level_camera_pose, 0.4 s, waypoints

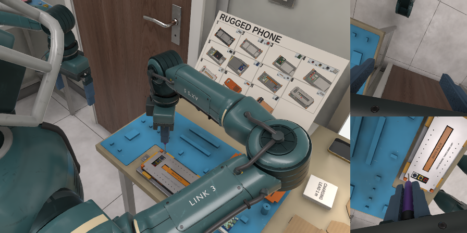R -8 552 524, 0 100 0, -6 0 -100, 14. L -263 513 644, -1 100 1, -84 -1 54, 110. Base. Camera 1495, 2 68 73, 100 -3 0
R498638381500600500494500400014 L434628411499600501416499554110 B500500500

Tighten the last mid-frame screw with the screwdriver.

R498636381500600500479500402000
